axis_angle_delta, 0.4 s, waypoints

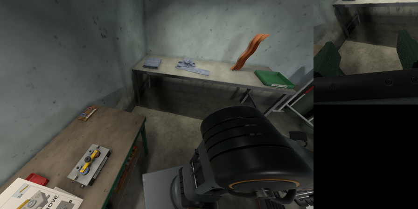R 179 -265 368, 99 -10 -7, -10 -99 1, 94. Base. Camera 21 150 741, 71 -14 -69, -20 -98 0

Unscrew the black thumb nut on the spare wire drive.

position: 0.0 0.0 0.0
base: 2.5 0.1 6.4
